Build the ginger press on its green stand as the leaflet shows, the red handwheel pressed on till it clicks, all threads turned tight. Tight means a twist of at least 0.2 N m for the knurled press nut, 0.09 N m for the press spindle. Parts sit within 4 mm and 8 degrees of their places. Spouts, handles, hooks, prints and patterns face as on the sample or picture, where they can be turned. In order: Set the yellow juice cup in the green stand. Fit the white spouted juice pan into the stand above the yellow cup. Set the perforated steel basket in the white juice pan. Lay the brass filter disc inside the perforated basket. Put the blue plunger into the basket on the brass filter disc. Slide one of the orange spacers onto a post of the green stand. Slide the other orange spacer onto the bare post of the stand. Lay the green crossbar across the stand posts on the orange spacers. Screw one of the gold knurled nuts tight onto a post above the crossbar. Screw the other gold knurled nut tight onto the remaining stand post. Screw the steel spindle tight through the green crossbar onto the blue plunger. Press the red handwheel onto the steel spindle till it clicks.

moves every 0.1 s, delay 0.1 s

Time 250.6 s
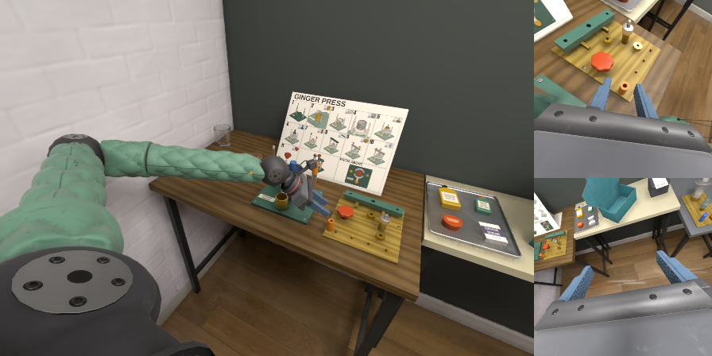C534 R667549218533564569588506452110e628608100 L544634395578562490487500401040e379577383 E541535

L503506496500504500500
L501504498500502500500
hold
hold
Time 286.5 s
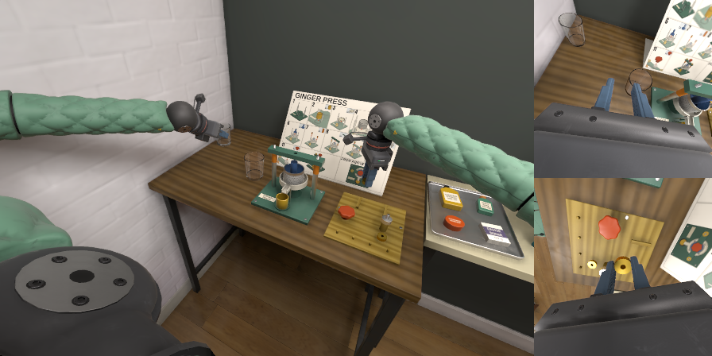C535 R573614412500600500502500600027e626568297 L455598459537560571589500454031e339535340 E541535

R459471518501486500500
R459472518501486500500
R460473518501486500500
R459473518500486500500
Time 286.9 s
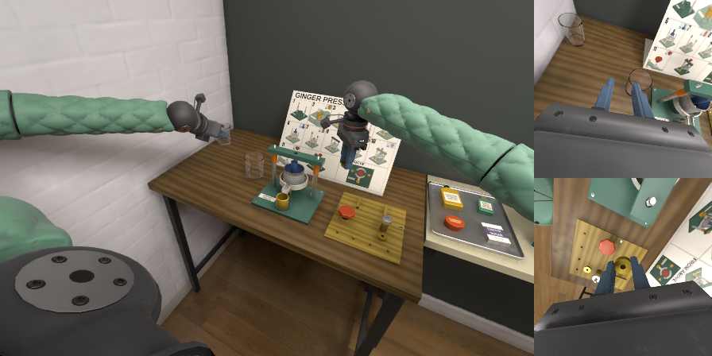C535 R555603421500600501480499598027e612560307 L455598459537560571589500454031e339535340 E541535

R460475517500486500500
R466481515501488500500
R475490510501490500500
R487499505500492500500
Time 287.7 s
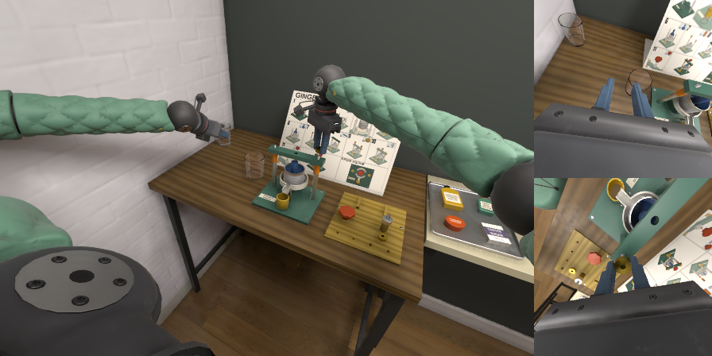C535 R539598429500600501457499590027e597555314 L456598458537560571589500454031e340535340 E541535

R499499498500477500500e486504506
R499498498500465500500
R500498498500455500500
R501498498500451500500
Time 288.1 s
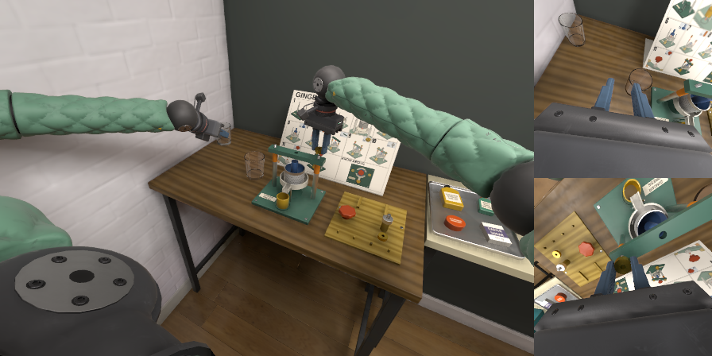C535 R539598429500600500420500559027e596554314 L455597458537560571589500454031e340535340 E541535

R501498498500450500500
R500498498500458500500
R500498498500470500500
R500498498500484500500
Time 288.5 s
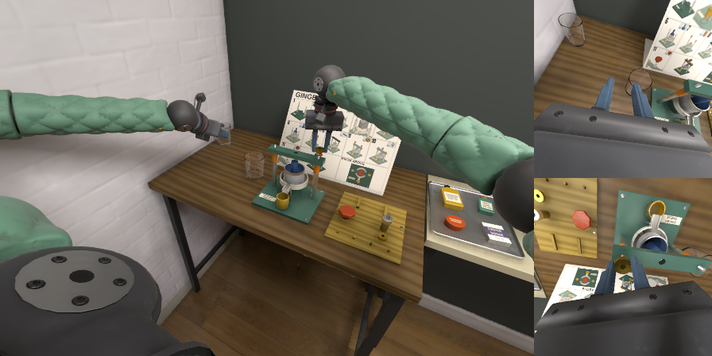C535 R539598429500600500400500503027e596553314 L455597458537560571589500454031e340535340 E541535

R500498498
hold
hold
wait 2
R500500497
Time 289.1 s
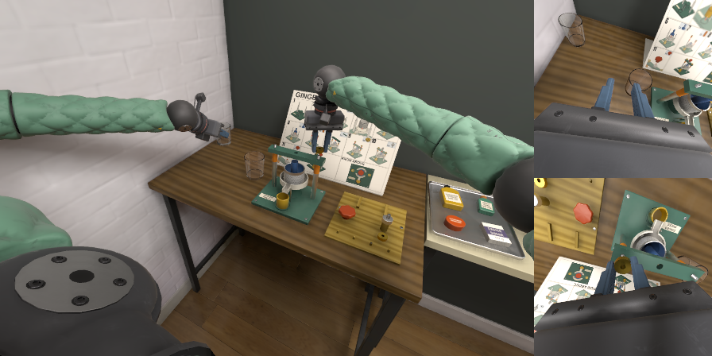C535 R539598429500600500400500498027e596553314 L455597458537560571589500454031e340535340 E541535

R500501496
R500502497
R500503498
R500503498
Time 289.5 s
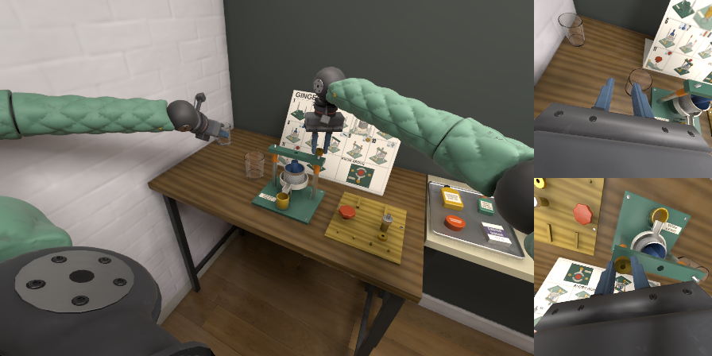C535 R539600428500600500400500498027e597554314 L455597458537560571589500454031e340535340 E541535

R500503498
R500502498
R500502498
R500503498
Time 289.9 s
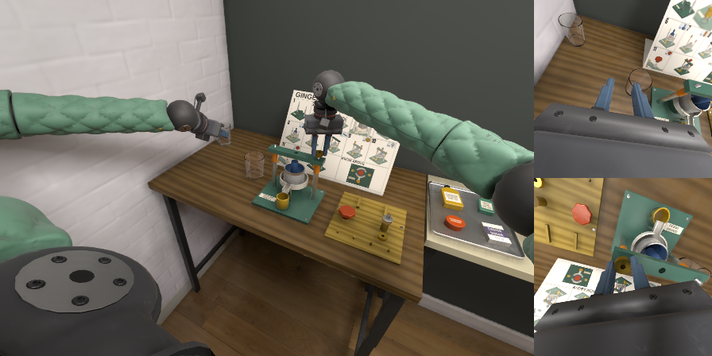C535 R539602428500600500400500498027e597555314 L455597458537560571589500454031e340535340 E541535

R500502498
R500501498
R500502498
hold
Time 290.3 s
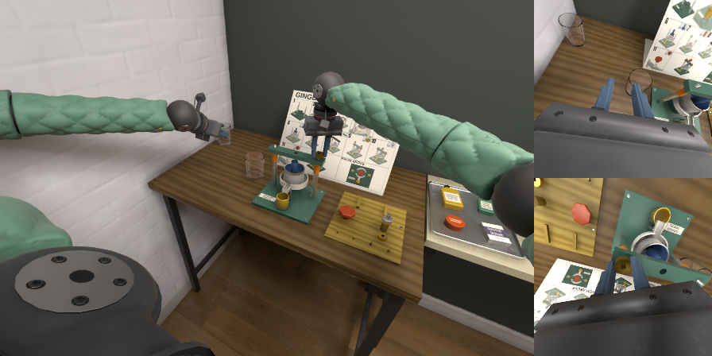C535 R539602429500600500400500498027e597555314 L455597459537560571589500454031e340535340 E541535

hold
R500498498
hold
hold
hold
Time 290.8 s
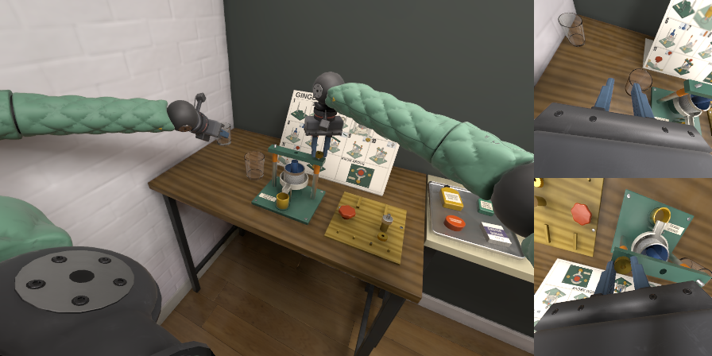C535 R539602428500600500400500498027e597555314 L455597459537560571589500454031e340535340 E541535

hold
hold
R500498498500512500500
R500498498500525500500
R499498498500538500500
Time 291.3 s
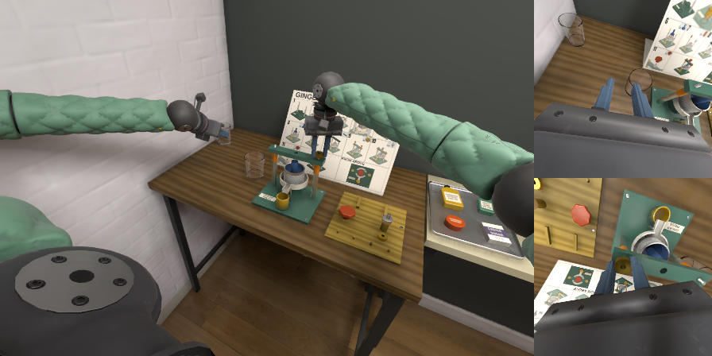C535 R539602428500600500401500510027e597555314 L455597458537560571589500454031e340535340 E541535

R499498498500548500500
R499498498500551500500
R500498498500552500500
R500498498500551500500
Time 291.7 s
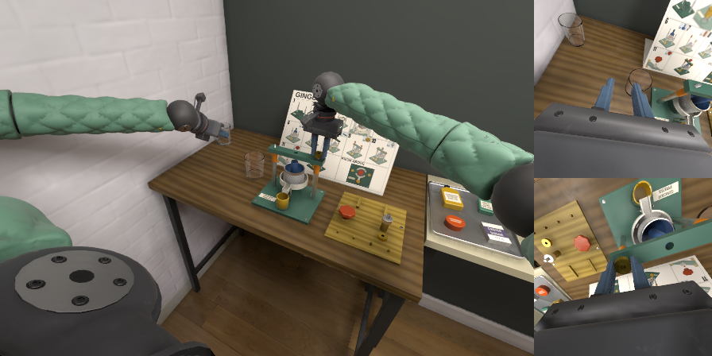C535 R539602428500600500431500573027e597556314 L455597458537560571589500454031e340535340 E541535

R500499498500552500500e487507505
R500499498500552500500 Le504503507
R500499498500552500500e487509504
R500499498500552500500
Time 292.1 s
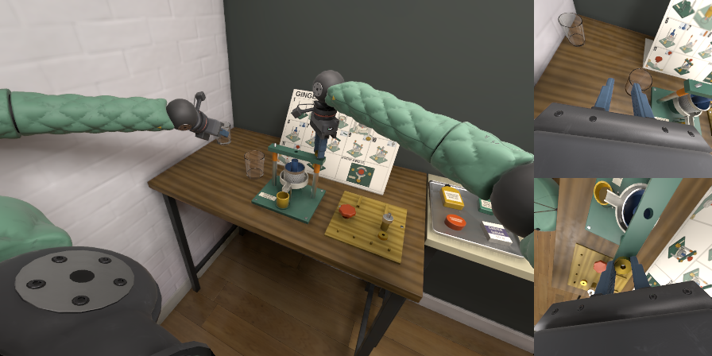C535 R539602429500600500502500600027e597557314 L455597458537560571589500454031e340534340 E541535

R500498498500553500500
R500498498500553500500
R500498498500552500500
R500499498500553500500
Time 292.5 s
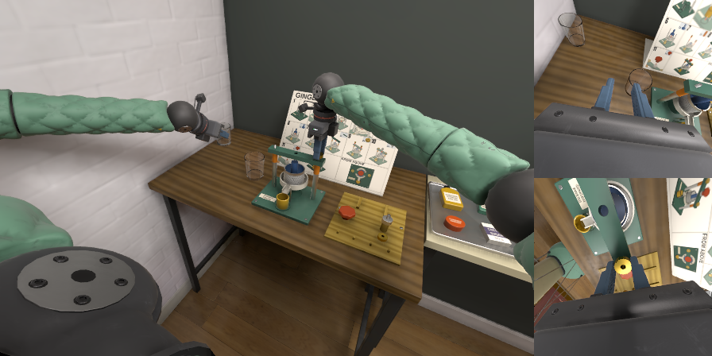C535 R539603429500600500572500569027e596559314 L455598458537560571589500454031e340535340 E541535

R500499498500553500500
R500499497500552500500
R500499497500552500500e487508505
R500499497500553500500
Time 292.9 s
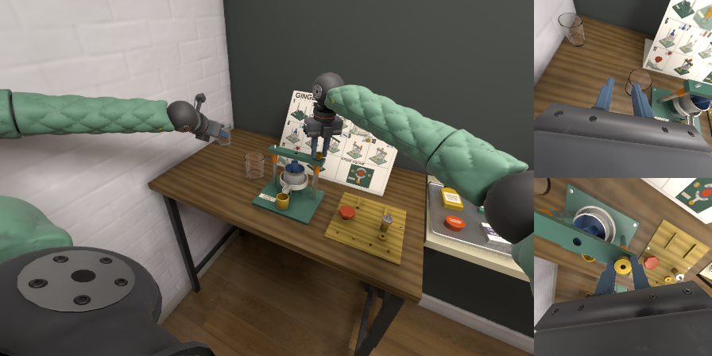C535 R539603429500600500600500498027e596560314 L455598458537560571589500454031e340535340 E541535

R500499497500554500500
R500499497500553500500
R500499497500552500500
R500499497500552500500e486509505
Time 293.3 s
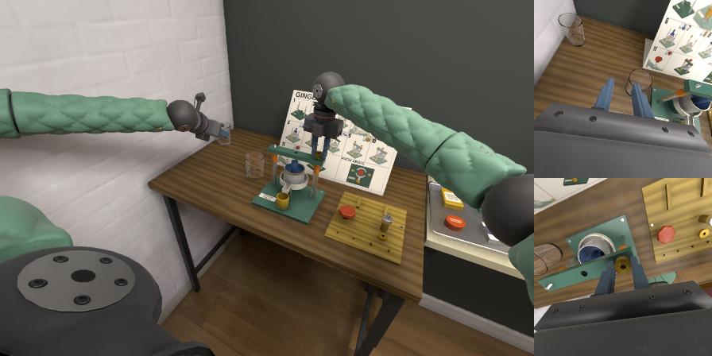C535 R539602429500600500569500428027e596562314 L455597458537560571589500454031e340535340 E541535

R500499497500553500500
R500499497500552500500
R500499497500552500500
R500499497500553500500
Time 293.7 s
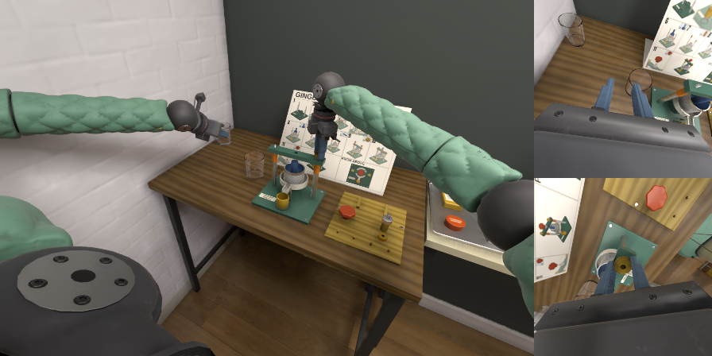C535 R539603428500600500498500400027e595565314 L455597458537560571589500454031e340535340 E541535

R499499497500552500500
R499499497500542500500
R500499497500532500500e486507505
R500499497500517500500
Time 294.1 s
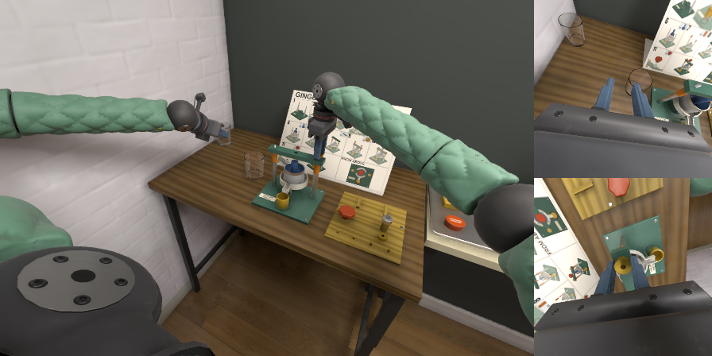C535 R539603428500600500435500424027e595567314 L455597458537560571589500454031e340535340 E541535

R500498497500506500500
hold
hold
hold
hold
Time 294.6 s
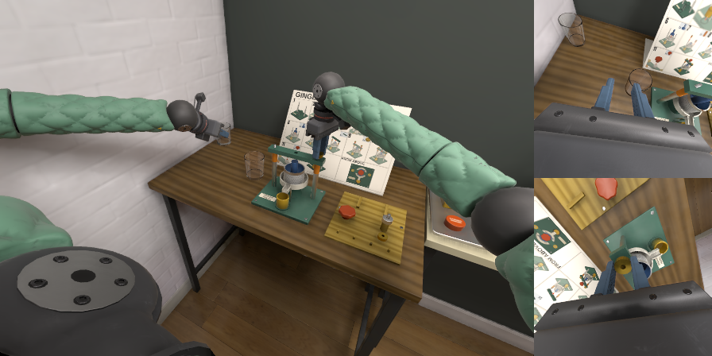C535 R539603428500600500427500432027e595567314 L455597458537560571589500454031e340535339 E541535

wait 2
R500498497500498500510
R500499498500494500500
R500499498500484500500
R500498498500473500500
R501498498500461500500
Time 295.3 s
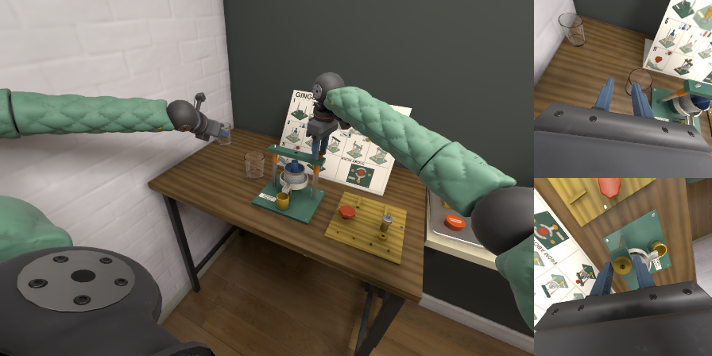C535 R539603428500600500440500420037e595566315 L455597458537560571589500454031e340535340 E541535

R501498498500451500500
R500498499500446500500
R500498498500444500500
R500498498500444500500
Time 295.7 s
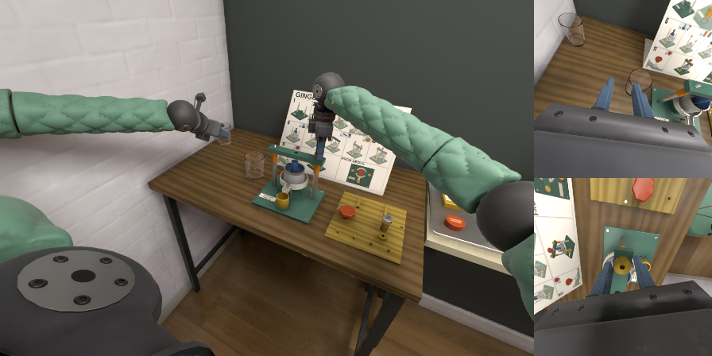C535 R539603428500600500508500400037e595563314 L455597458537560571589500454031e340535340 E541535

R500498498500445500500
R499498498500445500500e489500503
R500498498500446500500
R500499498500445500500
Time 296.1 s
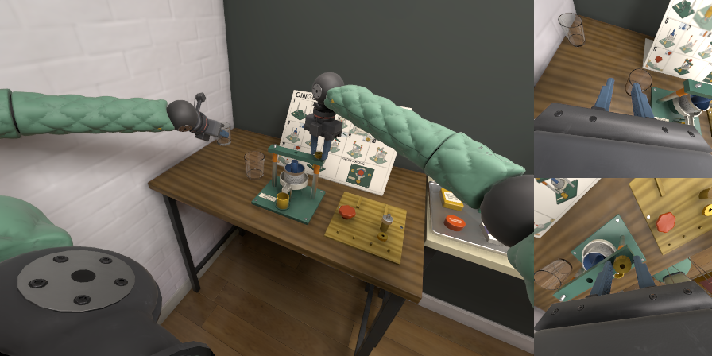C535 R539603428501600500579500438037e596561315 L455597458537560571589500454031e340535340 E541535

R500497499500444500500
R500498498500445501500
R500498498500445501500
R501498498501444500500
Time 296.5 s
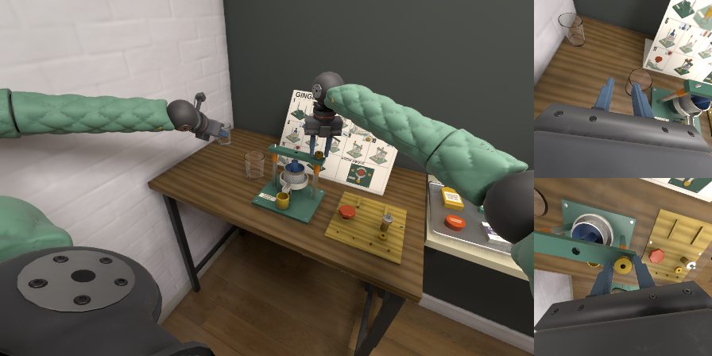C535 R539602428500600500599500517037e596559314 L455597458537560571589500454031e340535340 E541535

R500498498501445500500
R500498498500445500500
R500498498500444500500e487502506
R499498498500445500500
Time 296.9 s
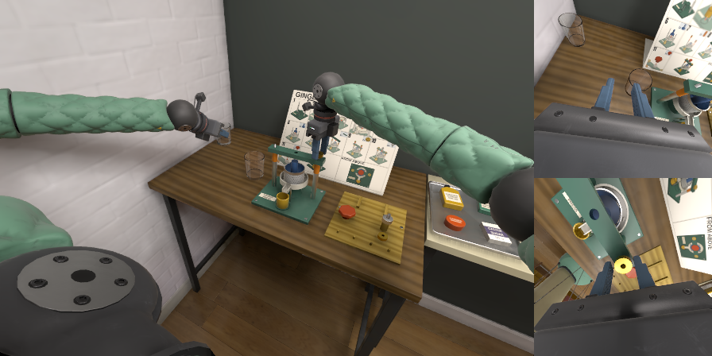C535 R539602428500600500554500584037e597557314 L455597458537560571589500454031e340535340 E541535

R499499498500445500500
R500498499500444500500
R501499498500445500500
R500498498500446500500
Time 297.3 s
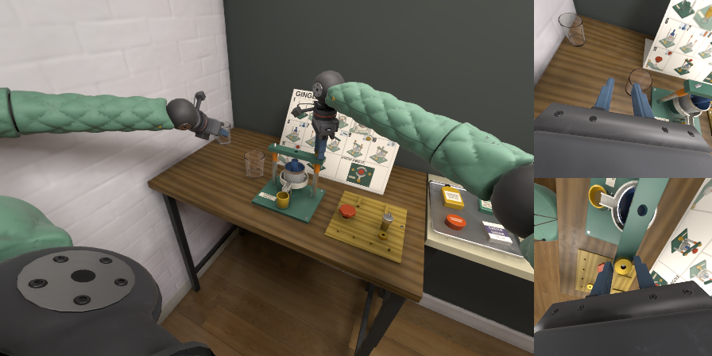C535 R539602429500600500474500597037e597555314 L455596458537560571589500454031e340534340 E541535

R500498498500445500500
R500498498500444500500
R500498498500445500500
R500498498500445500500
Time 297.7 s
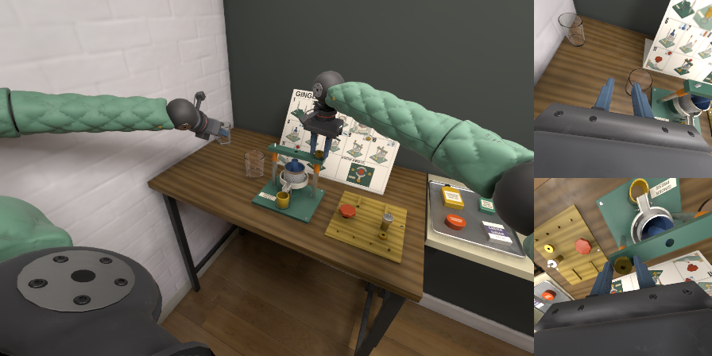C535 R539602428500600500412500547037e597554314 L455596458537560571589500454031e340534340 E541535

R500498498500446500500
R500498498500455500500
R500498498500467500500
R500498498500482500500
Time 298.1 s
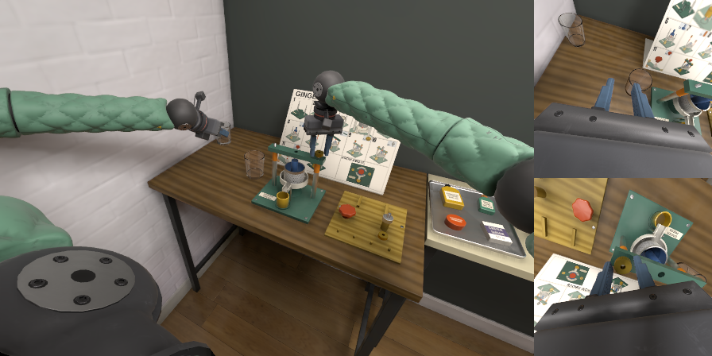C535 R539602428500600500403500477037e597553314 L455596458537560571589500454031e340534340 E541535

hold
R500499498501499500500
hold
R500498498500500500500
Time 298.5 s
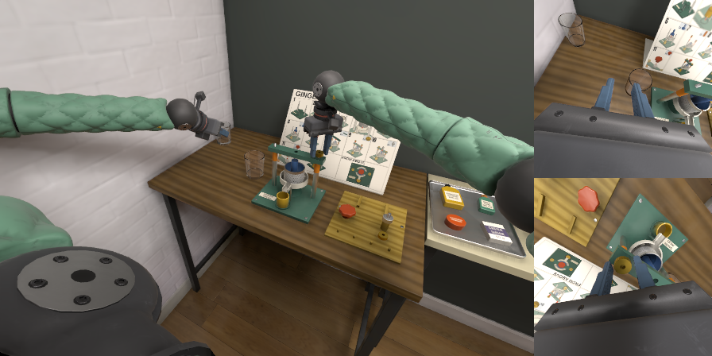C535 R539602428500600500406500467037e597553314 L455596458537560571589500454031e340534340 E541535

hold
R500498498500501500484
R500499498500502500500
R500498498500505500500
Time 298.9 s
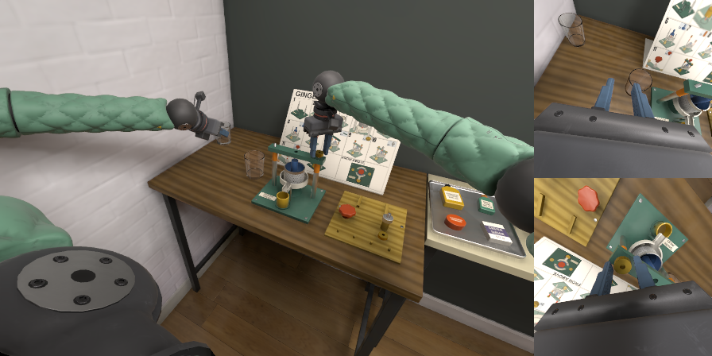C535 R539602428500600500405500468037e597553314 L455596458537560571589500454031e340534340 E541535

R500498498500515500500
R500498498500527500500
R500498498500540500500
R500498498501549500493
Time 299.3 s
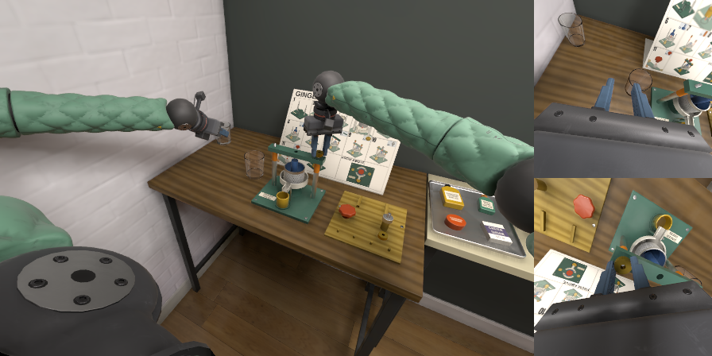C535 R539602428500600500400500497027e597553314 L455596458537560571589500454031e340534340 E541535

R500498498501554500504
R500498498500554500500
R500498498500556500500
R500498498500555500500
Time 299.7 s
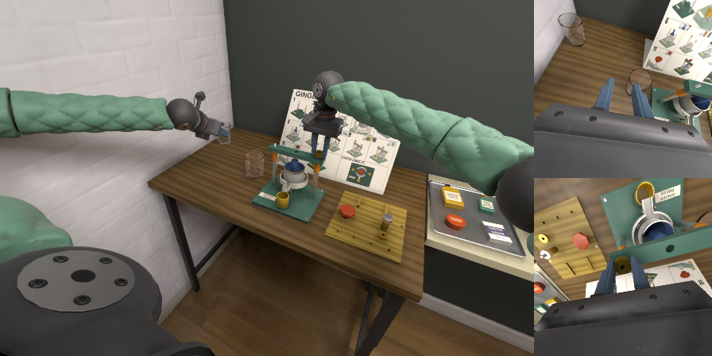C535 R539602428500600500428500569027e597553314 L455596458537560571589500454031e340534340 E541535

R500498498500556500500e488507505
R500498498501555500500
R500498498500555500500
R500498498500556500500
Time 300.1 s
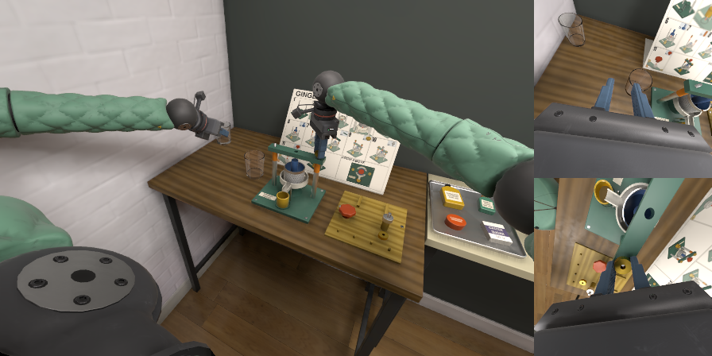C535 R539602428500600500503500600027e597554314 L455596458537560571589500454031e340534339 E541535

R500498498501555500500
R500498498501556500500
R500498497500555500500e487507505
R500498497501556500500
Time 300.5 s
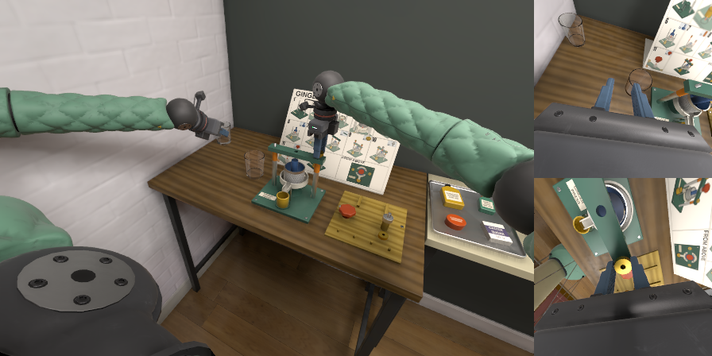C535 R539602429500600500576500566027e597555314 L455596458537560571589500454031e340534339 E541535

R500498497501555500500
R500498497500556500500
R500498497500555500500
R500498497500556500500
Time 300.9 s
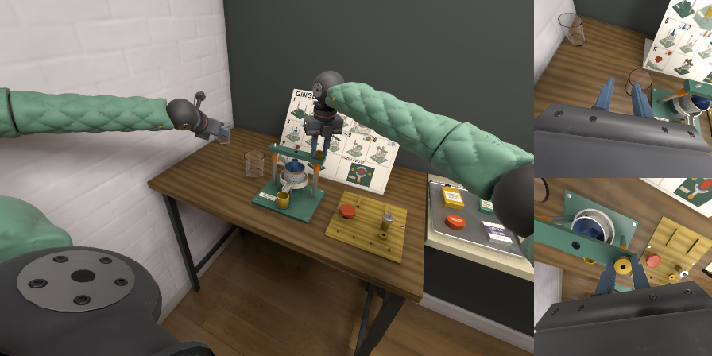C535 R539602428500600500599500489027e597556314 L455596458537560571589500454031e340534339 E541535

R500498497500555500500e485508507
R500498497500556500500
R499498497500555501500
R499498497500555501500
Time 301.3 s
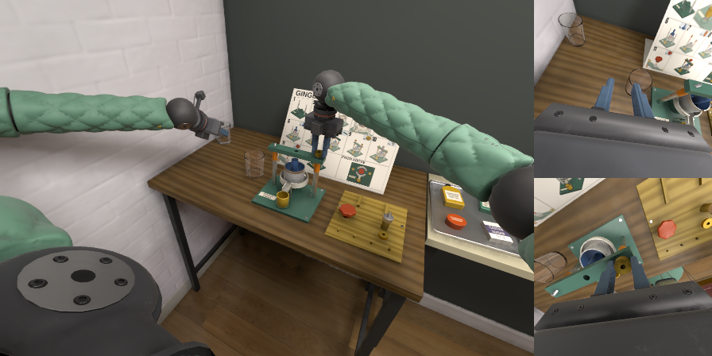C535 R539601428500600500559500419027e597557314 L455595458537560571589500454031e340534339 E541535

R499498497500556500500
R499498497500555500500
R499498498500555501500
R499498498500553501500
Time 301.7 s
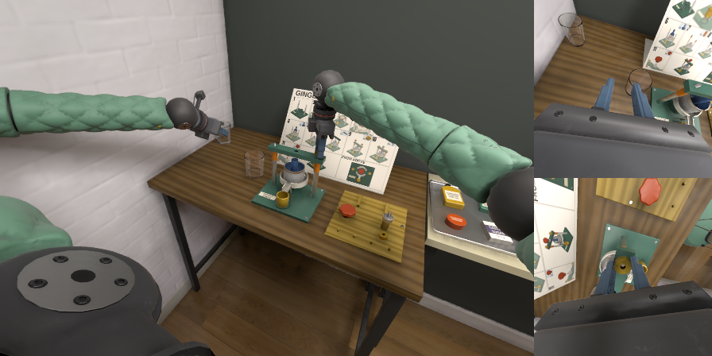C535 R539601428500600500481500402027e596558314 L455596458537560571589500454031e340534339 E541535

R500498498500545500500e486507505
R500498498500533500500
R500498498500518500500
R499498498500506500500
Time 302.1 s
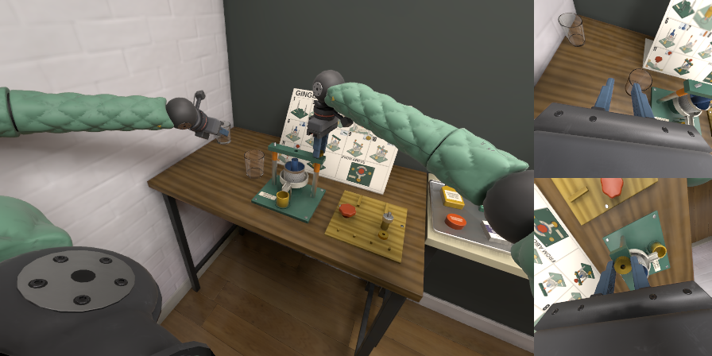C535 R539601428500600500428500430027e596559314 L455595458537560571589500454031e340534339 E541535

hold
hold
R500498498500498500510
R500498498500494500500
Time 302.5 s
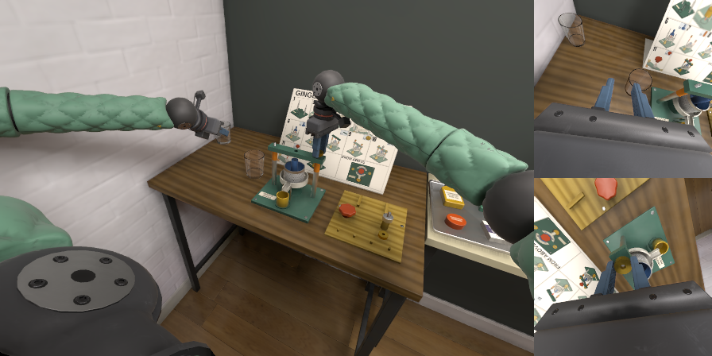C535 R539601429500600500427500432027e596559315 L455595458537560571589500454031e340534339 E541535

R500498498500484501500
R500498498500473500500
R501498498501461500500
R500498498500450500500
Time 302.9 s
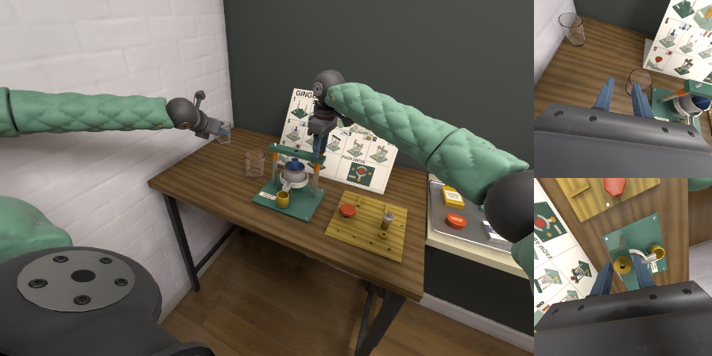C535 R539601429500600500451500413037e596559314 L455595458537560571589500454031e340534339 E541535

R500498498500445500500
R499498498500445500500
R500498498500444500500
R500498498500445500500
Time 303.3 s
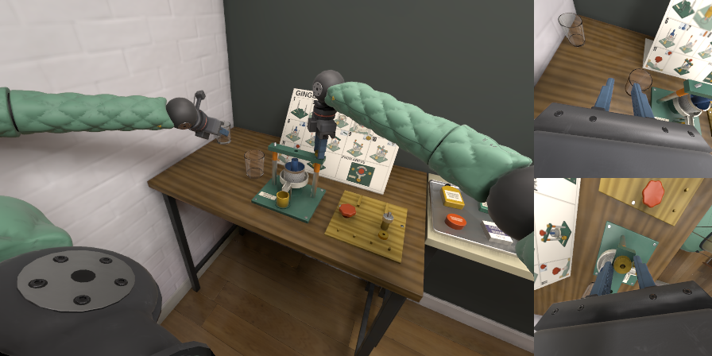C535 R539601428500600500529500404037e596556315 L455595458537560571589500454031e340534340 E541535

R500498498501444500500
R500498498501445500500
R501498498500445500500e488503505 Le503505507
R501498498500445500500
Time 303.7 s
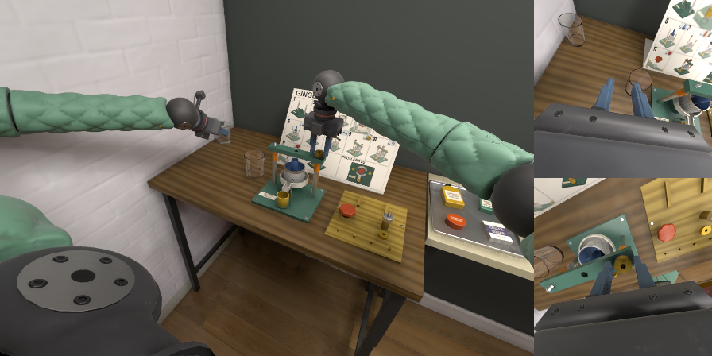C535 R539601428500600500590500456037e597556314 L455595458537560571589500454031e340535340 E541535

R500499498500444500500
R500499498500444500500
R500498498500445500500
R500498498500445500500
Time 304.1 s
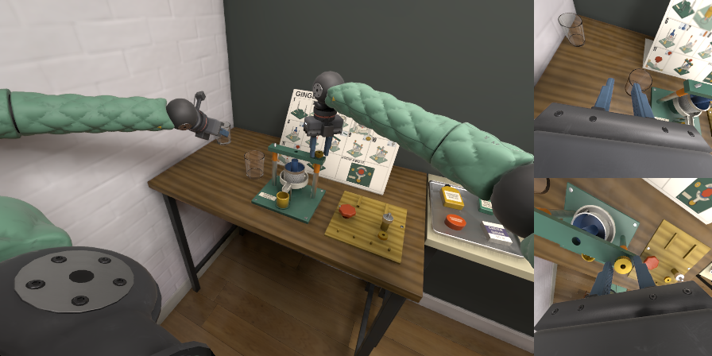C535 R539602428500600500593500537037e597555314 L455596458537560571589500454031e340535340 E541535

R500498498500445500500
R500498498500444500500
R500498498500444500500
R500498498500445500500
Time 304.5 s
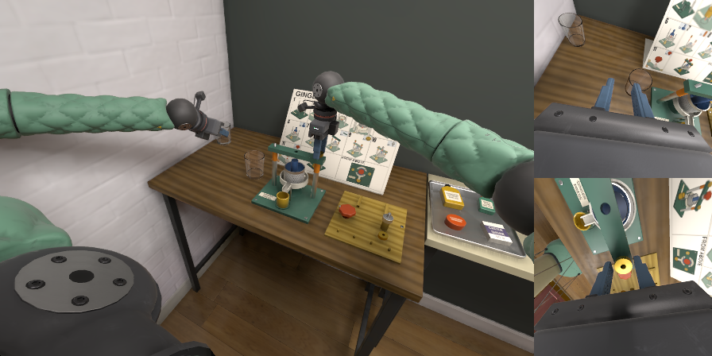C535 R539602428500600500536500593037e597554314 L455596458537560571589500454031e340535340 E541535

R500498498500444500500
R500498498500445500500e488505505
R500498498500444500500
R500499498500445500500
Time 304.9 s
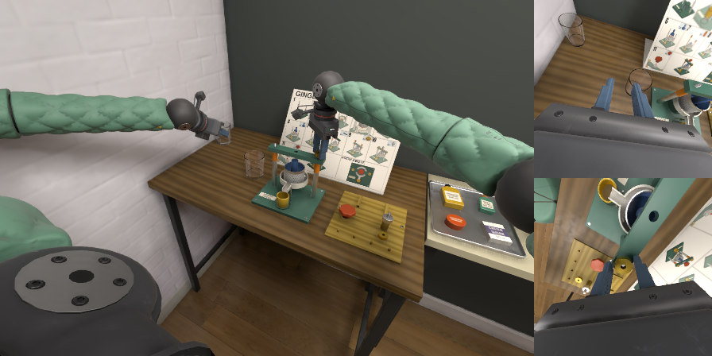C535 R539602428500600500455500589037e597554314 L455596458537560571589500454031e340535340 E541535

R500498498500445500500
R500498498500445500500
R500498498500445500500
R500498498500447500500
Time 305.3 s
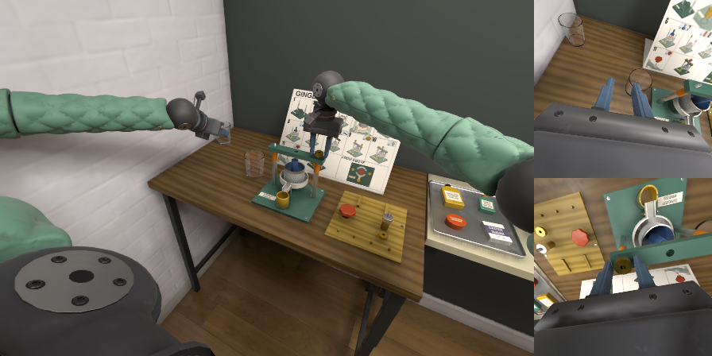C535 R539602428500600500404500527037e597552314 L455596458537560571589500454031e340535340 E541535

R500498498500455500500
R500498498500466500500
R500498498500482500500
R500498499500494500500
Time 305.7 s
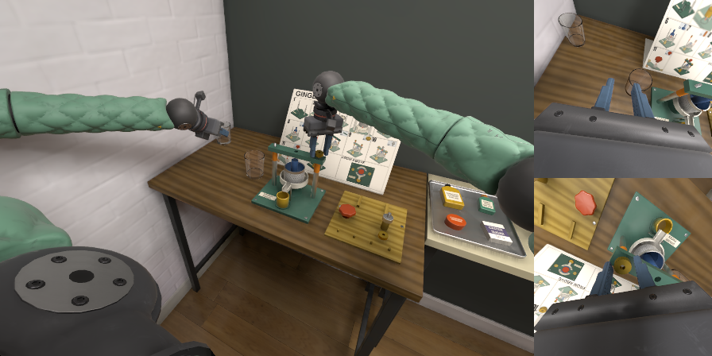C535 R539602428500600500405500468037e597552314 L455596458537560571589500454031e340535340 E541535

hold
R500498498
hold
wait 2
R501498497
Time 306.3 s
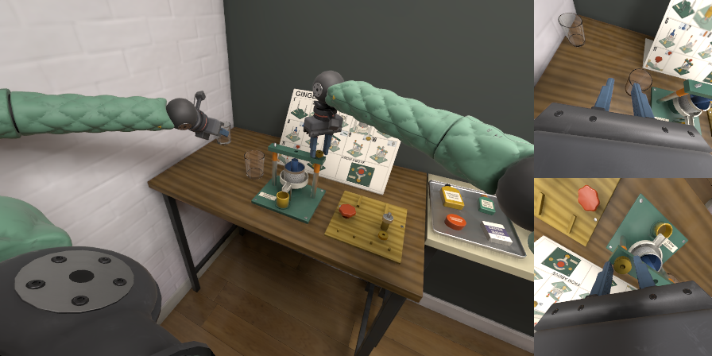C535 R539602428500600500406500466037e597552314 L455596458537560571589500454031e340535340 E541535

hold
hold
hold
R500499498500502500484
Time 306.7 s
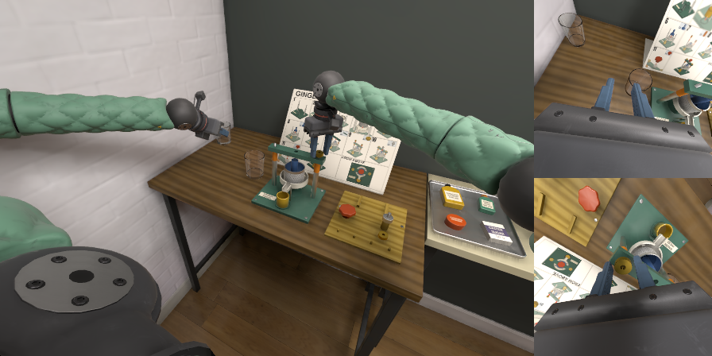C535 R539602428500600500406500466037e597552314 L455596458537560571589500454031e340535340 E541535

R500499498500505500500
R500498498500515500500
R500498498500527500500
R500498498501540500500e489508505
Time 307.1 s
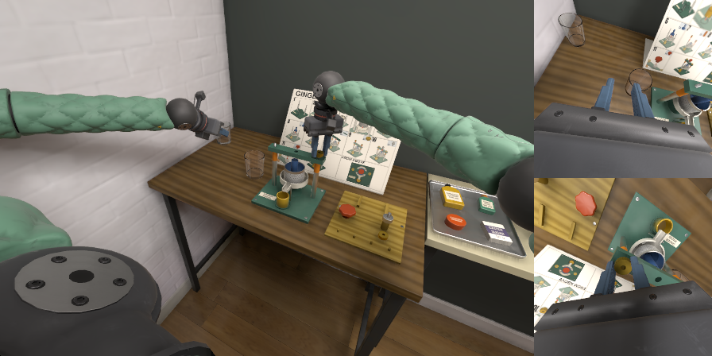C535 R539602428500600500401500488027e597552314 L455596458537560571589500454031e340535340 E541535

R500498498501550500500
R500498498500554500493
R500498498500555500504
R501498498500556500500
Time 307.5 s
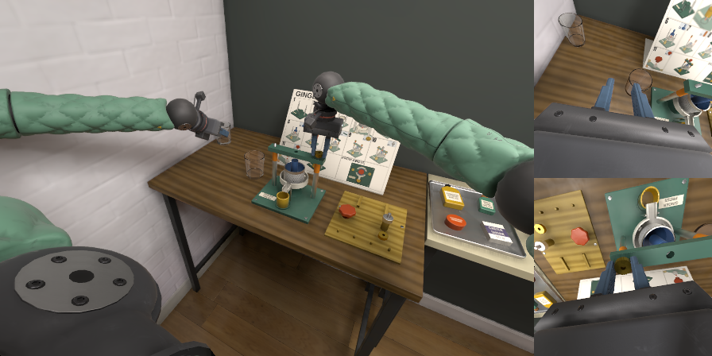C535 R539602428500600500421500561027e597554314 L455596458537560571589500454031e340535339 E541535

R501498498500556500500
R501498498500557500500
R501498498500556500500
R501498497500555500500
